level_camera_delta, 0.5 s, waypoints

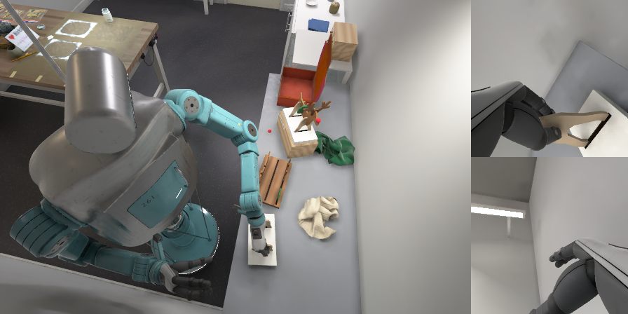R -66 680 50, 99 -4 15, 6 -80 -59, 96, tips 15 -12 123, 21 106 124, 4 106 125. L 126 986 165, 41 91 -10, 4 9 100, 1, tips 14 -39 124, 22 -54 125, 4 -55 125. Base. Camera 1108, 1 86 50, 100 -1 0

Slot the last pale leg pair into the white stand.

R500500500 L499502502499499496499t504484494i499511496m500506497 B500500500
